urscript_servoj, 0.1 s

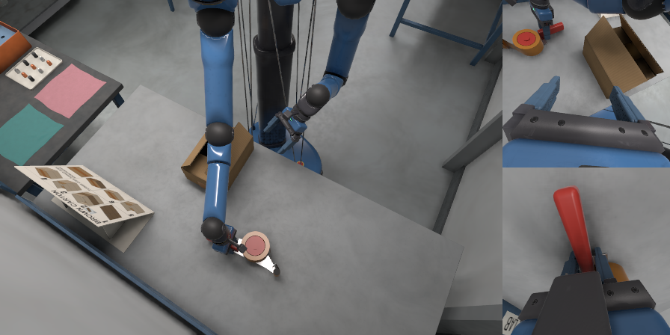R joints 10 38 46 10 -81 106, 651 -283 20, 8 16 -98, -88 47 1, 32. L joints -34 -9 140 25 -92 154, 337 -69 236, 24 -67 -71, -94 -34 0, 94. Torso joints 731. Base. Camera 914 -181 1239, -43 1 -90, 13 99 -5
servoj([0.1827, 0.6586, 0.8039, 0.1727, -1.4151, 1.8572]) # right
rq_move(168) # right
servoj([-0.5913, -0.1502, 2.4457, 0.4328, -1.6106, 2.6870]) # left
rq_move(0) # left
set_torso([0.731])
set_base([0.000, 0.000, 0.0000])

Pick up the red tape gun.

servoj([0.1822, 0.6574, 0.8077, 0.1724, -1.4179, 1.8587]) # right
rq_move(254) # right
